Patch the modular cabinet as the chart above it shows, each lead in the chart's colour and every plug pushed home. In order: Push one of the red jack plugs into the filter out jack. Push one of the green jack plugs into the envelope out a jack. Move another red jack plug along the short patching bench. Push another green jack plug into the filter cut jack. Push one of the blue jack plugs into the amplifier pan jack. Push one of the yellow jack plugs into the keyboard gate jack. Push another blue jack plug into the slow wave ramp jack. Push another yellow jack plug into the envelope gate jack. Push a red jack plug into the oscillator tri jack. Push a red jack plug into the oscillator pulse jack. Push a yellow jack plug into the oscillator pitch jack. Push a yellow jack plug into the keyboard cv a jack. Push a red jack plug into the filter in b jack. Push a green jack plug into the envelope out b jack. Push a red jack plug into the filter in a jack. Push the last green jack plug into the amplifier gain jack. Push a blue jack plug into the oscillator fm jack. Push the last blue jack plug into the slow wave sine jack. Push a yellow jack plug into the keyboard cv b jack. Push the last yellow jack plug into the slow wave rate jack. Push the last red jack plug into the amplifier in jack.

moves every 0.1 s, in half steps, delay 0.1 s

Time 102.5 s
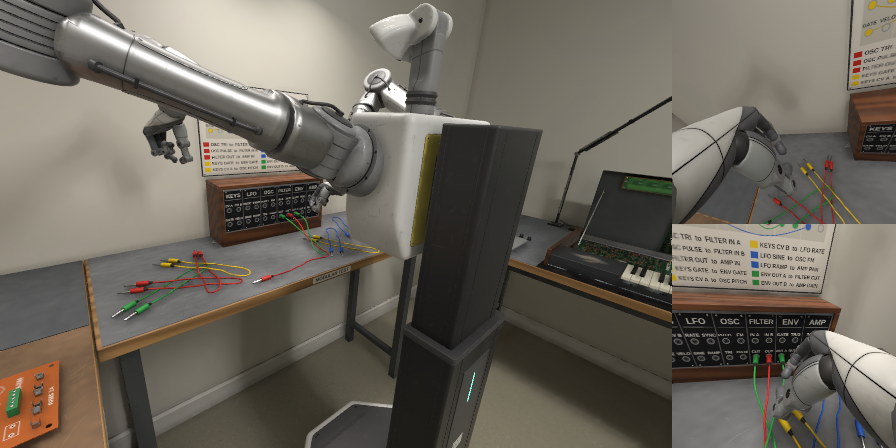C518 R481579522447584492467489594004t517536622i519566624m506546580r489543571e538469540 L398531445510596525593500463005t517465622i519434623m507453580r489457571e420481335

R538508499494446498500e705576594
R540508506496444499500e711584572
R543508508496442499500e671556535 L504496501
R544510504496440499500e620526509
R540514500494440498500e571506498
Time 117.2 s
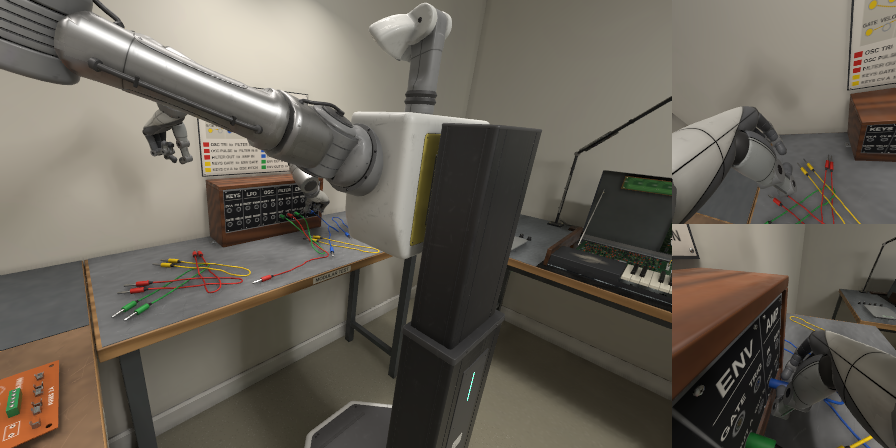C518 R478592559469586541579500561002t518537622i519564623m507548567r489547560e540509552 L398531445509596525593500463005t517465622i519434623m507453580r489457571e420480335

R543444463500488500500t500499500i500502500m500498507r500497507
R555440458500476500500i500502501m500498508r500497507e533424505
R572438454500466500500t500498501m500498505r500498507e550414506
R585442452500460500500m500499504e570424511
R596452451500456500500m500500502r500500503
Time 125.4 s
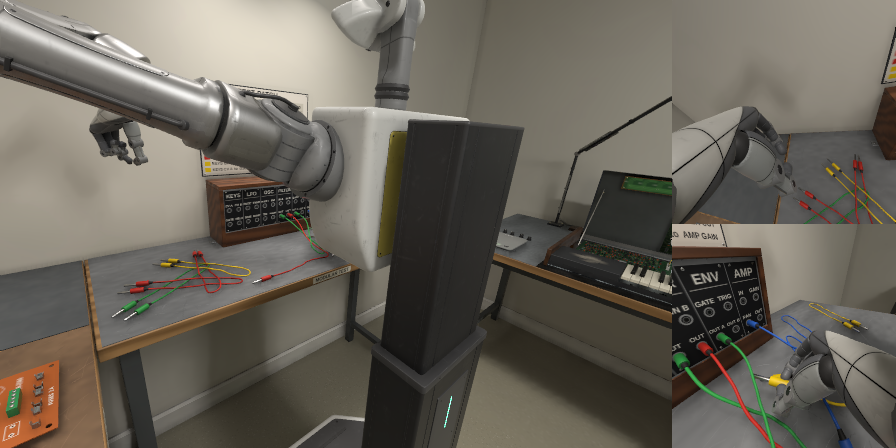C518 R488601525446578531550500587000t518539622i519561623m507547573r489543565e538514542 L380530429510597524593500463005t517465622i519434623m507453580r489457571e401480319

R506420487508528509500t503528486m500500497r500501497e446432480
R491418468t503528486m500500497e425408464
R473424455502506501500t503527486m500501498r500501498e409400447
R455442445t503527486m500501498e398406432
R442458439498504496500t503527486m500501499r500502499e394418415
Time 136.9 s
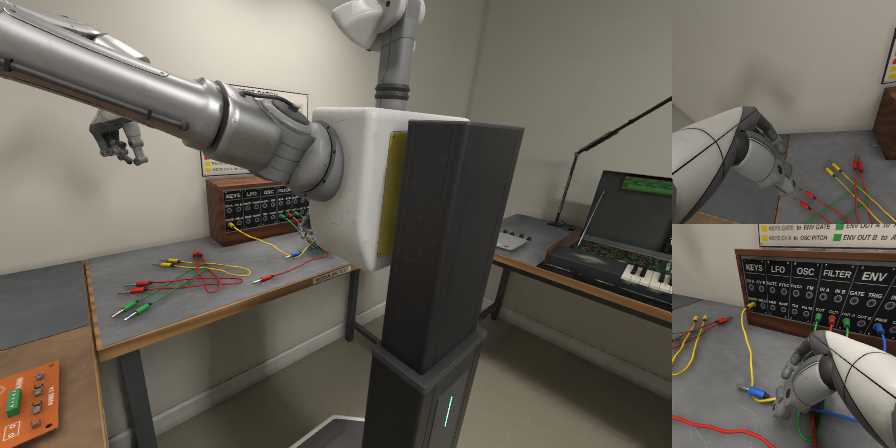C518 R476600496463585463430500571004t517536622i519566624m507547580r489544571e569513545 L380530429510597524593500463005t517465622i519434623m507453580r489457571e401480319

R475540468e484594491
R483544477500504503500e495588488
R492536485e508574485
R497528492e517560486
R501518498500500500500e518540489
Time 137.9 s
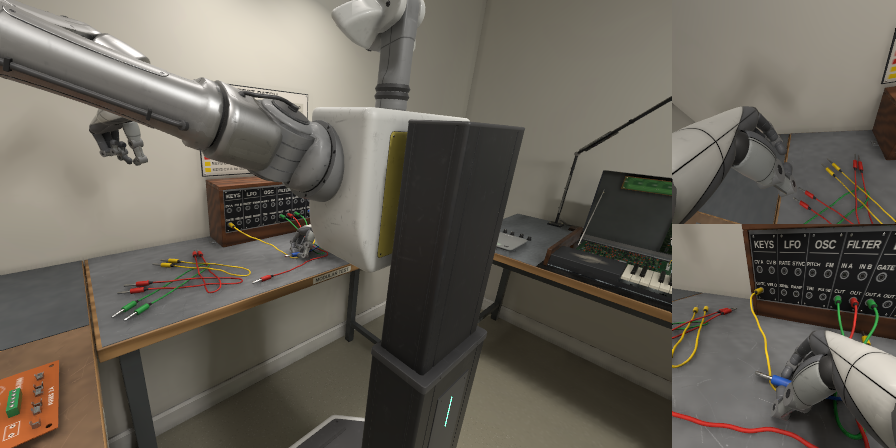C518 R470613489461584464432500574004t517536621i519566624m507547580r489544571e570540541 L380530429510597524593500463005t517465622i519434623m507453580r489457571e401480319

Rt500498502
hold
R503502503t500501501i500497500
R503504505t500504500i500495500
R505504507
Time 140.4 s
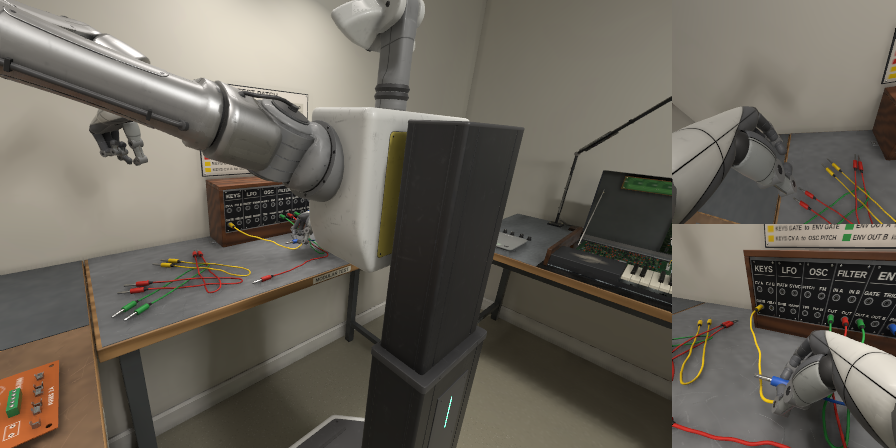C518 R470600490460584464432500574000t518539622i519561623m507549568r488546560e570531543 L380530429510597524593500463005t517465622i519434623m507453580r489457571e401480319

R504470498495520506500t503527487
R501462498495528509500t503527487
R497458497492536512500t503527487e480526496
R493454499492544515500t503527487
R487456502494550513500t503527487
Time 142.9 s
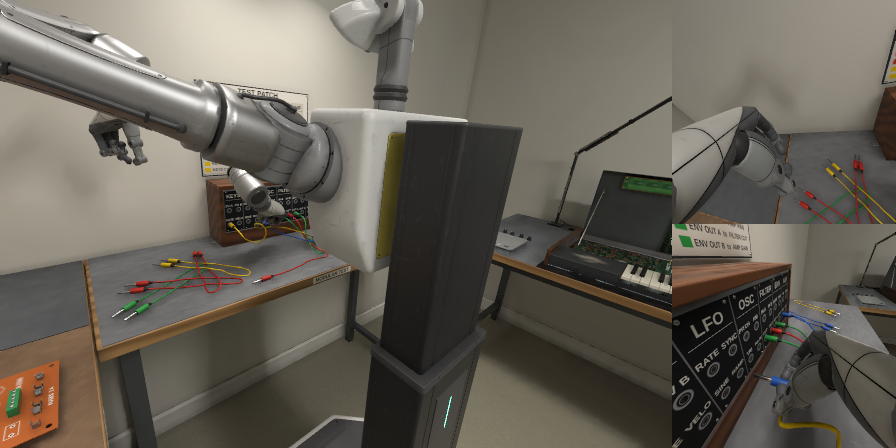C518 R439593510466585541577500564000t518539622i519561623m507549568r488546560e494512517 L380530429510597524593500463005t517465622i519434623m507453580r489457571e401480320

Rt503527487
Rt503527487
Rt503527487
R503498503t503527487
R495500509t503527487e494496495
R490500515t503527487e491492492
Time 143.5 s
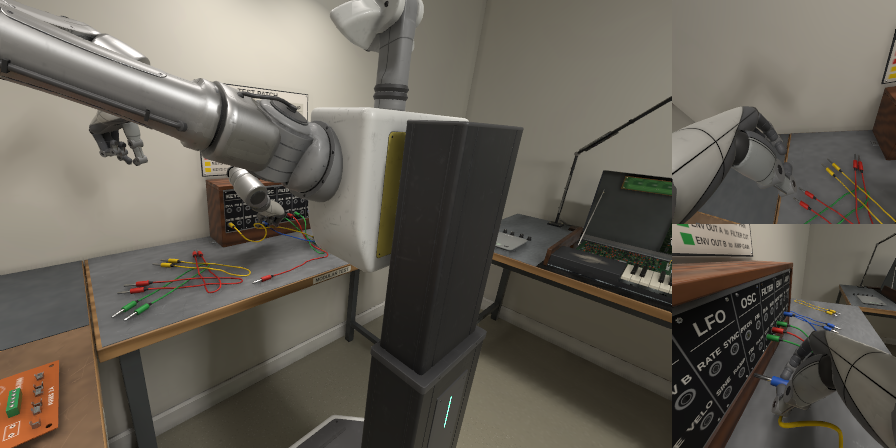C518 R439594510466585540576500565000t518539622i519561623m507549568r488546560e494512517 L380531429510597524593500463005t517465622i519434623m507453580r489457571e401480319

R488500516t503527487e492486491
R490500515t503527487e492486491
R492498512t503527487
R495496509t503527487
R496496507t503527487
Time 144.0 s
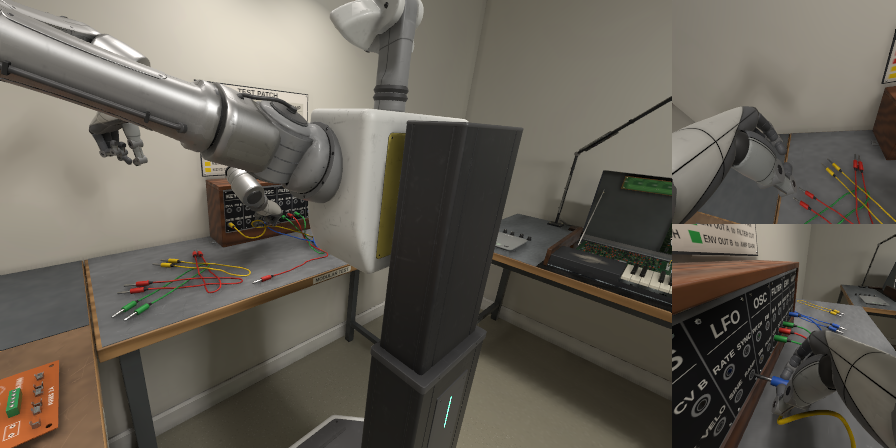C518 R436594514466585540576500564000t518539622i519561623m507549568r488546560e492509515 L380531429510597524593500463005t517465622i519434623m507453580r489457571e401480320

R498498506t503527487
R499498504t503527487
Rt503527487
Rt503527487
Rt503527487
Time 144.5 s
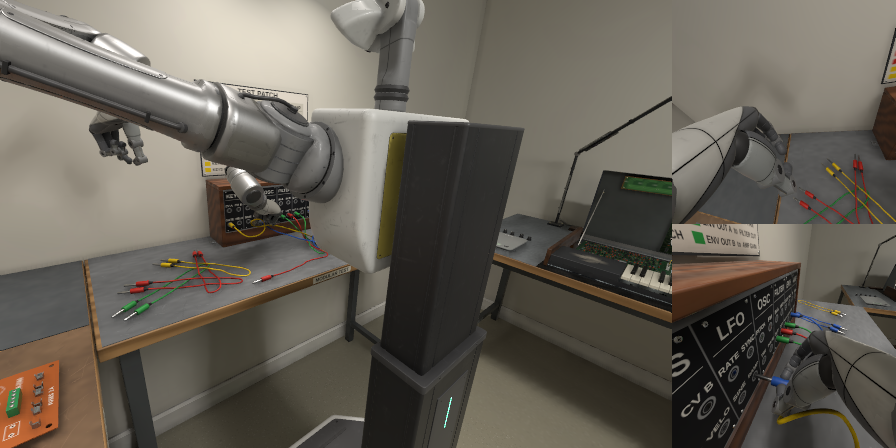C518 R435594515466585540576500565000t518539622i519561623m507549568r488546560e492509515 L380530428510597524593500463005t517465622i519434623m507453580r489457571e401480320

Rt503527487
R503498500t503527487
R507498495t503527487
R507500495495504496500t503527487
R505500497489508491500t503527487
R502498501t503527487
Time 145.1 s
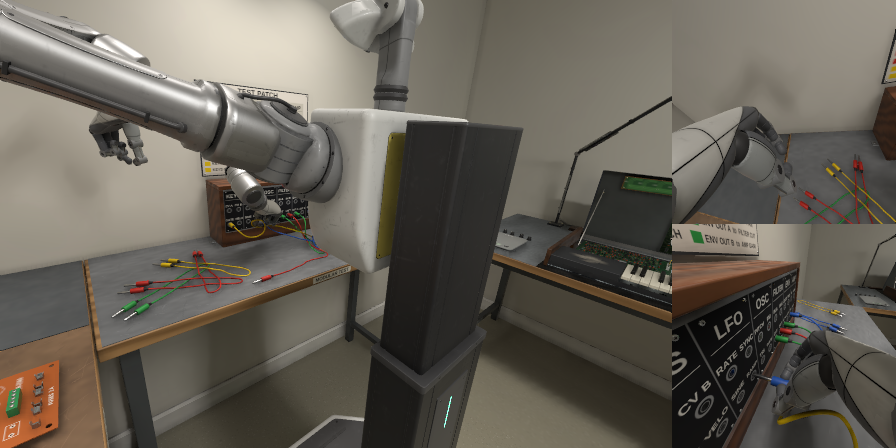C518 R436594514467586540577500564000t518539622i519561623m507549568r488546560e492509515 L380531429510597524593500463005t517465622i519434623m507453580r489457571e401480320

R499498504t503527487
R498498506t503527487
R498498506t503527487
Rt503527487
Rt503527487
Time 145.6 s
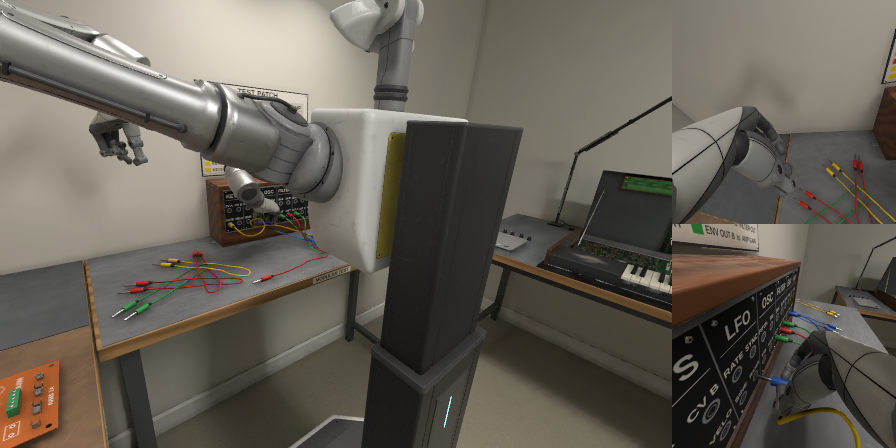C518 R435594515471588537579500562000t518539622i519561623m507549568r488546560e492509515 L380531429510597524593500463005t517465622i519434623m507453580r489457571e401480319

Rt503527487
Rt503527487
Rt503527487
R500498503t503527487
R498498506500502500500t503527487
R498498506t503527487
R499498504t503527487
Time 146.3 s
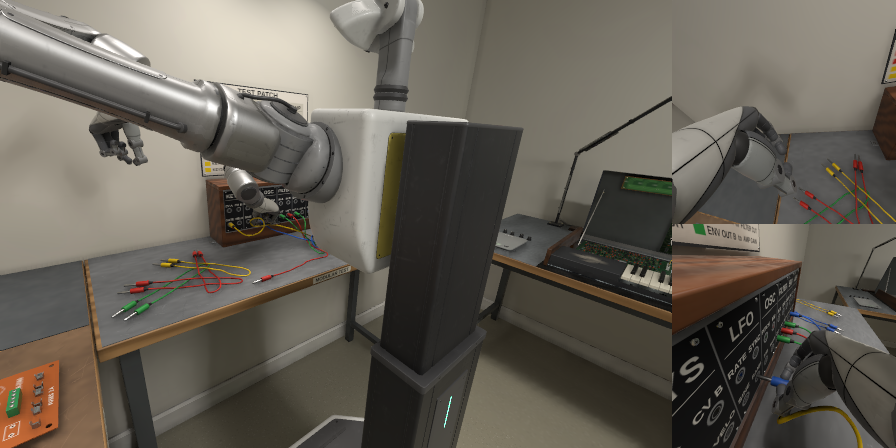C518 R434594516471588538579499562000t518539622i519561623m507549568r488546560e492509515 L380531429510597524593500463005t517465622i519434623m507453580r489457571e401480319

R500498503t503527486
Rt503527487
Rt503527487
Rt503527487
Rt504531484i507472481
R500498503t504533482i507470478
R498498506t504533482
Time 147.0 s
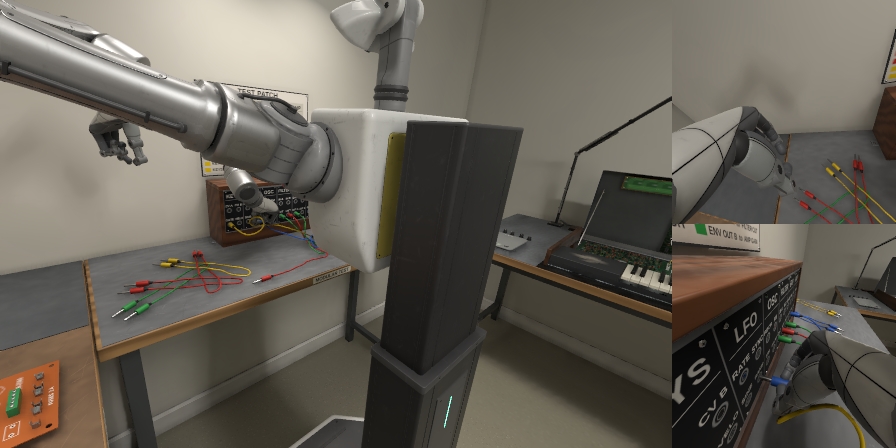C518 R434594516471588538579499561000t518539622i519561623m507549568r488546560e492510515 L380531429510597524593500463005t517465622i519434623m507453580r489457571e401480320

R494498513t504534481
R489498519t504533481
R485500524t504533481
R483498525t504533481
R483498525t504533482
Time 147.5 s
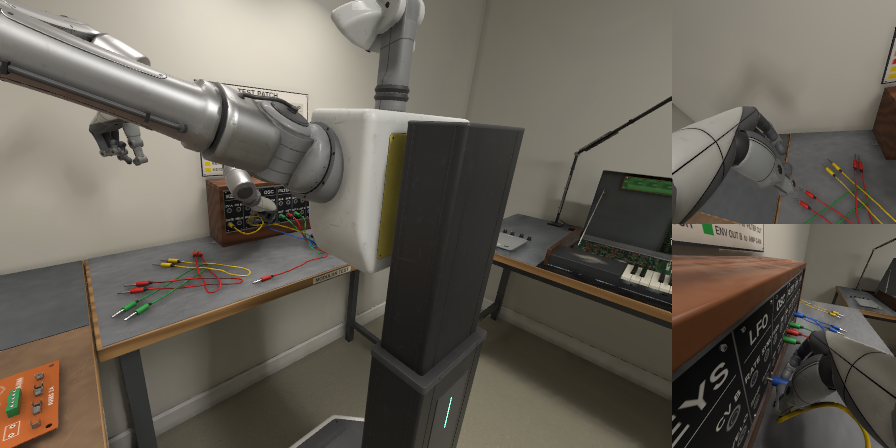C518 R432594519472588537579499561000t518540622i519561623m507549568r488546560e491510514 L380530428510597524593500463005t517465622i519434623m507453580r489457571e401480320

R486500522t504533482
R491500516t504533481
Rt504533482
Rt504533482
Rt504533482
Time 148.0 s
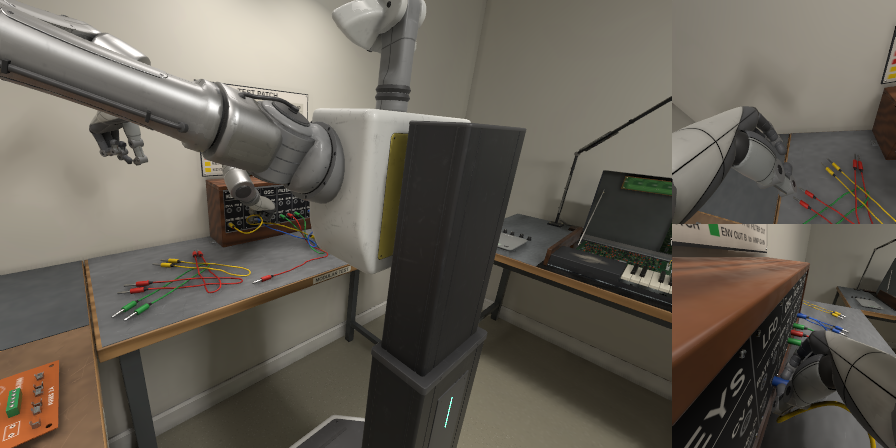C518 R430594521472588537579499561000t518540622i519561623m507549568r488546560e491510514 L380530428510597524593500463005t517465622i519434623m507453580r489457571e401480320

R494500513t504533482
R498498506t503525488i505477485m500499503r501499502
R503498500500500500500t501509497i502491496m500498508r501499506
R503498497t499497500i499503501m500499508r501498510
R503496497t499496500i499505501r500498509
R504488495t499496501i499505501m499500506
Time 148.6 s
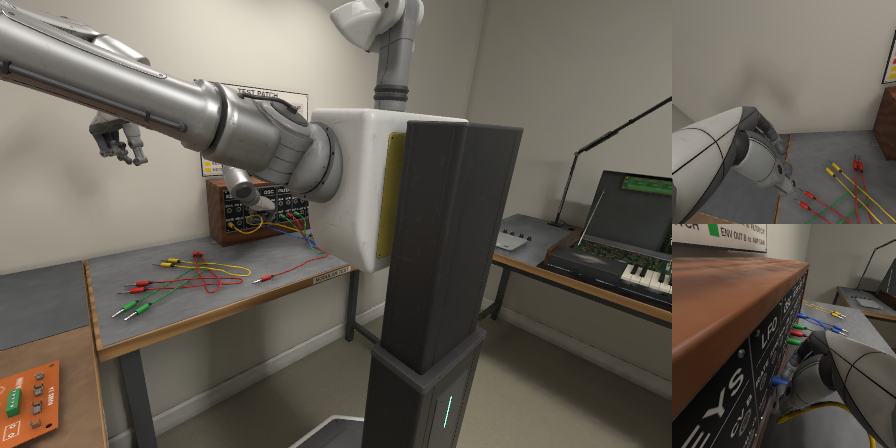C518 R430594520472588537579499561001t518538622i519564623m507547575r490544568e491510514 L379531429510597524593500463005t517465622i519434623m507453580r489457571e400480320

R509480492t499496500m500499504
R516468485t500499500i500501500m500500503
R521458479i500499500m500500501
R528448471e504450498
R533440465e502438494
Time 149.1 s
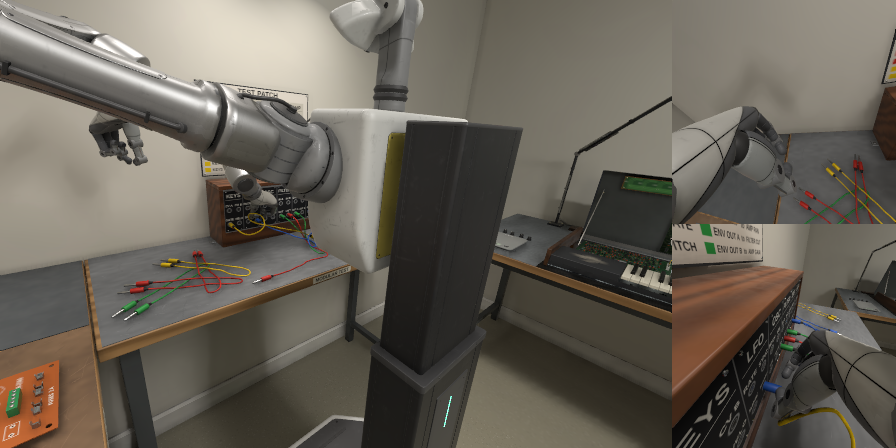C518 R433587517471588537579499562006t517535622i518567624m507547580r489543571e492505515 L380531429510597524593500463005t517465622i519434623m507453580r489457571e401480319

R534438464e502424486
R532446467e503436487
R524458476e505456491
R517470483
hold
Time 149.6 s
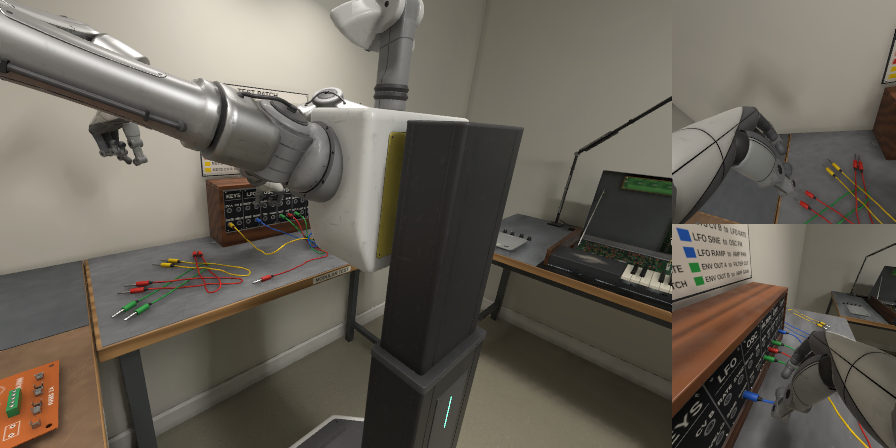C518 R440574509471588537579500562005t517535622i518567624m507546580r489543571e494489513 L380531428510597524593500463005t517465622i519434623m507453580r489457571e401480319

R504494498499500502500
hold
hold
R514488505500498500500 L515494508
R526476512498496499500 L528494519500502500500
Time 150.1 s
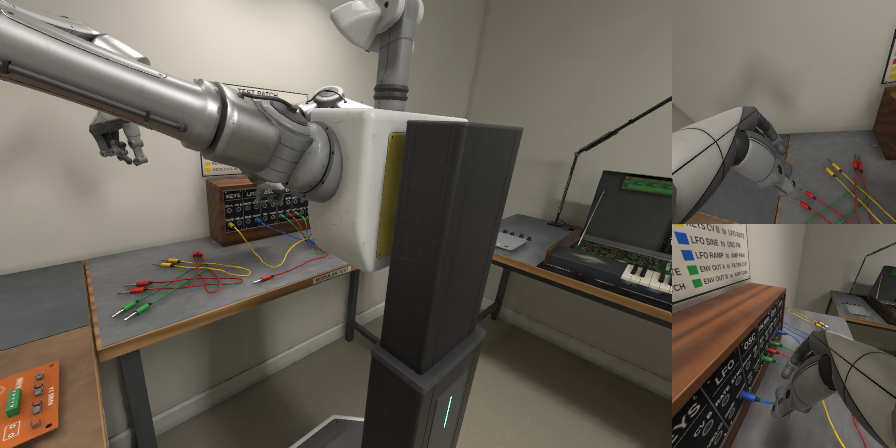C518 R441573508471588537579500562005t517535622i518567624m507546580r489543571e494488513 L380531429510597524593500463005t517465622i519434623m507453580r489457571e401480320

R546466527498492499500 L547500538500504500500
R565462538497486497500 L560512553499506502500
R587456552497478497500 L578524566499510502500
R602452563495472496500 L590534576499512502500e464460602
R609452566495468493500 L596540581500514500500e466460619
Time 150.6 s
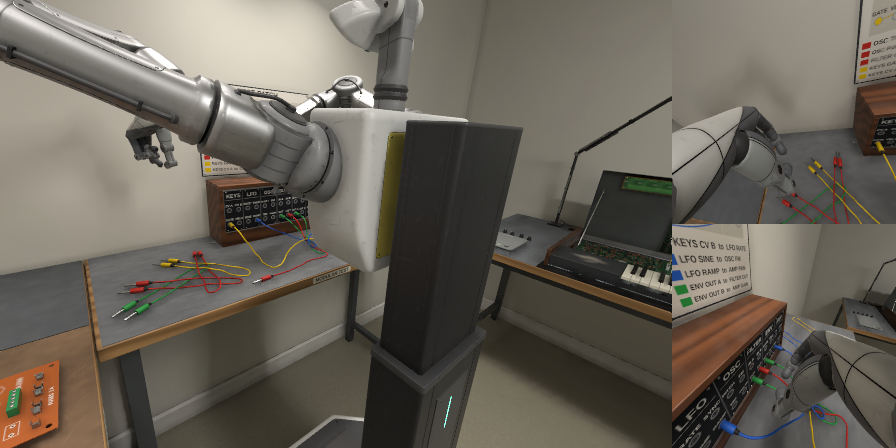C518 R456563517468589531570500572005t517535622i518567624m507546580r489543571e509478522 L394534441511597523591500458005t517465622i519434623m507453580r489457571e395475331

R612452566495466493500 L596542581500516500500e471464631
R611454565497462492500 L595544577499518502500
R611454565497460492500 L593544576499518502500
R611454565497460492500 L595546577499518502500
R612456566498460493500e712496489 L595546580500518500500e502498656
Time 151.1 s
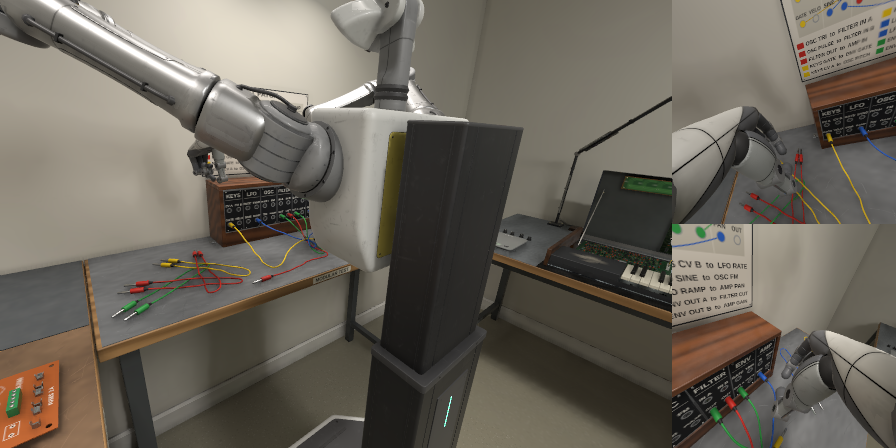C518 R484552533465592515541500591005t517535622i518567624m507546580r489543571e554466534 L418546462513597519583500445005t517465622i519434623m507453580r489457571e389466366

R614456567499458492500e715514467 L593550579500518500500e513506655
R611456568499458492500e705534451 L592550577500516500500e523516650
R609458566499460492500 L590552576500516500500
R608458565499462492500 L587552573502514501500
R608458565501464493500 L575548563502512501500
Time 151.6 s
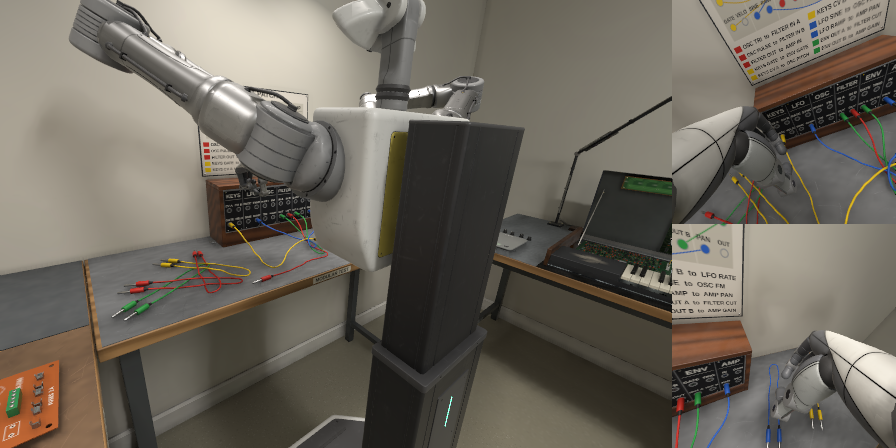C518 R513541550469595502506500600005t517535622i518567624m507546580r489543571e608472523 L443559482515598516574499433005t517465622i519434623m507453580r489457571e393469406

R606458564501468493500 L562540551502508501500
R594464553501474496500 L542532537502506501500
R578470542501480496500 L529526525e523518547
R557476532501486496500 L515516513501502498500
R541482523501492498500 L506508505
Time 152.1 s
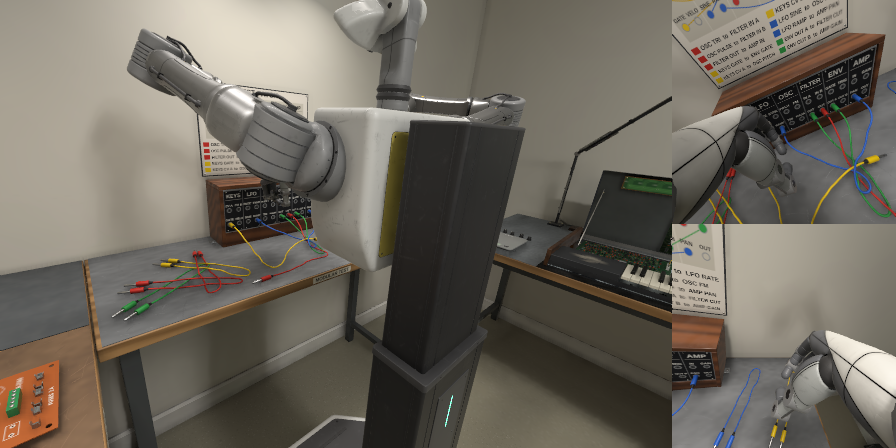C518 R538532565474596495482500598005t517535622i518567624m507546580r489543571e634485506 L457569494515598515570500428005t517465622i519434623m507453580r489457571e402476428

R524488513501496498500
R513492503501498498500
R504496498
hold
hold
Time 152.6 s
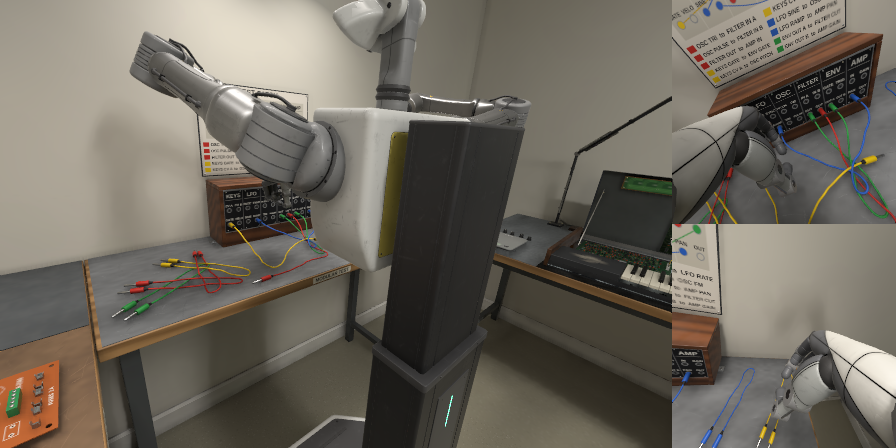C518 R543530568475597494479500598005t517535622i518567624m507546580r489543571e638487503 L457570494516598515570500428005t517465622i519434623m507453580r489457571e403477429

R500498497
hold
R498498496 L497500495
R497496495 L495500493
hold
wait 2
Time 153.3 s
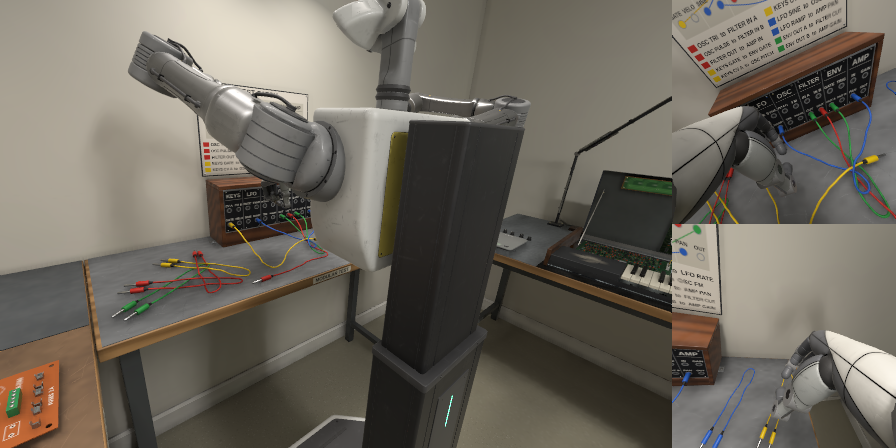C518 R542530568475597494479500598005t517535622i518567624m507546580r489543571e637487503 L456570494516598515570500428005t517465622i519434623m507453580r489457571e402477429

hold
B500496500
B500484500
B500469500
B500458500
B500454500
B500456500
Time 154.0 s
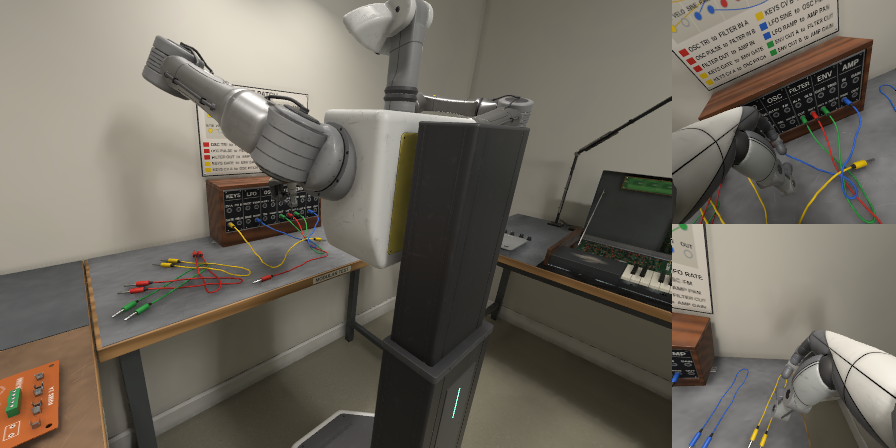C518 R550530574475597495479500598005t517535622i518567624m507546580r489543571e646487510 L464570500516597515570500428005t517465622i519434623m507453580r489457571e411477436

B500466500
B500481500
hold
hold
hold
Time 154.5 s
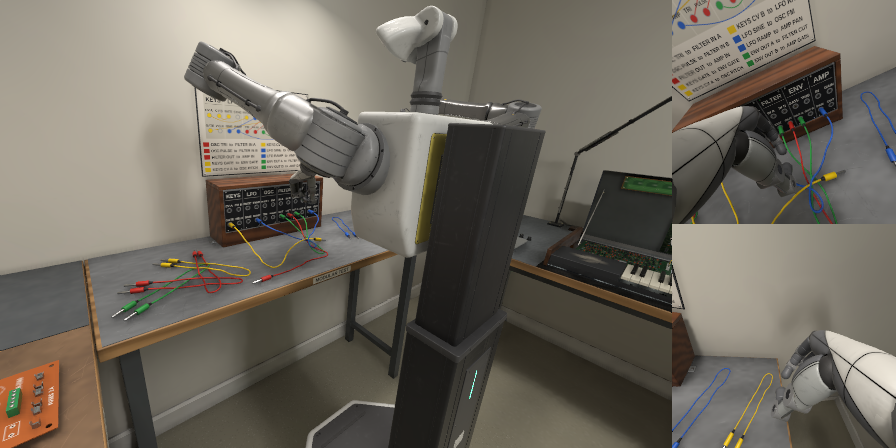C518 R562531585474596494479500598005t517535622i518567624m507546580r489543571e656487520 L476570511515598515570500428005t517465622i519434623m507453580r489457571e421477444

hold
hold
R507502501
hold
hold
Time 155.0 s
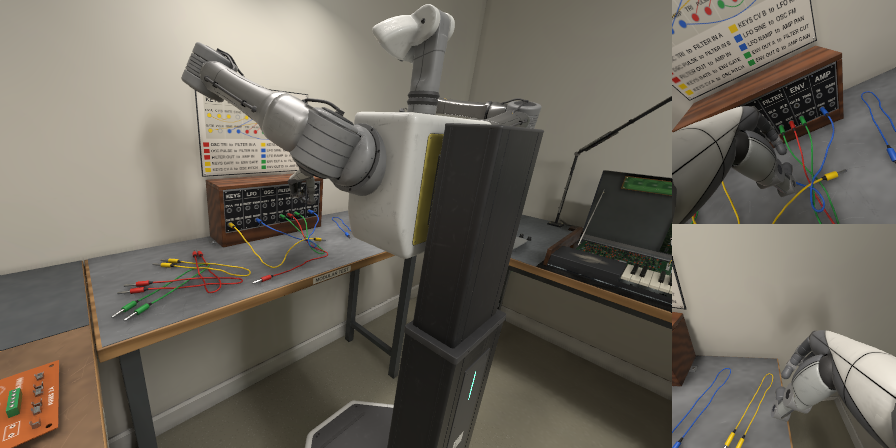C518 R562531584474597494479500598005t517535622i518567624m507546580r489543571e657487519 L476570511515598515570500428005t517465622i519434623m507453580r489457571e422477445

hold
hold
L503512500
L504528501
L506548502
